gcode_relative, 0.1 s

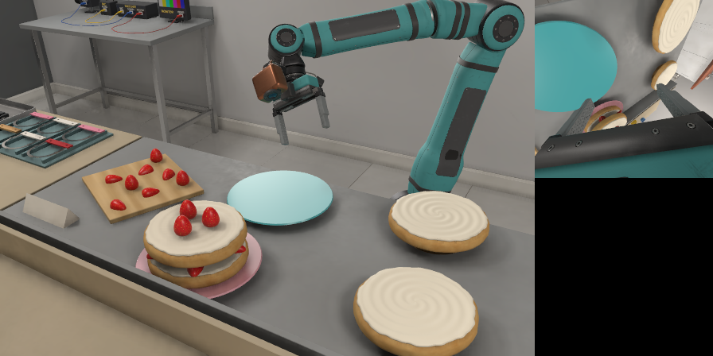R 365 -248 187, 56 35 -75, 12 86 49, 110. Camera 1494 57 699, -83 -30 -48, -31 95 -5

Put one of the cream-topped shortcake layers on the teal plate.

G91 G1 X1.7 Y15.5 Z-7.1 A3.9 B-1.0 C-0.1 S110.0
